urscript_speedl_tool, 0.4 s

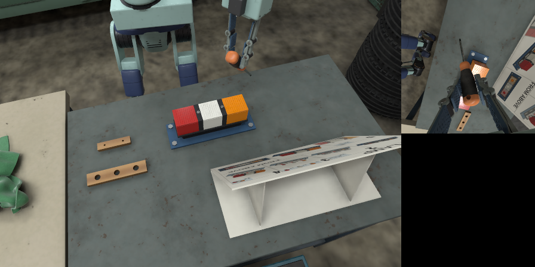R 77 499 521, -8 99 -15, 78 -4 -63, 32. Camera 720, -3 86 50, 100 4 0

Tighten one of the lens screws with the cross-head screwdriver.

speedl(in_tool([-0.214, -0.047, -0.094, -0.26, -0.92, -0.62]), a=5)
rq_move(255)
